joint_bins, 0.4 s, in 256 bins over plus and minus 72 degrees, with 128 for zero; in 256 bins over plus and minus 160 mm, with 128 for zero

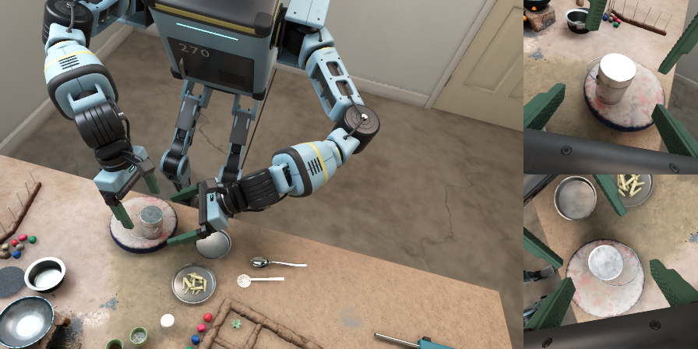R joints 129 5 -105 51 -62 69 -41, 656 14 119, 5 34 -94, 99 -13 0, 95. L joints 105 39 -83 83 118 -38 -50, 639 84 79, 27 -80 -54, -95 -31 0, 110. Torso joints 348. Camera 1132 264 814, -69 -2 -73, -20 96 17

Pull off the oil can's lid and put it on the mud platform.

123 121 132 114 129 136 105 187 135 125 108 138 98 159 174 255 128
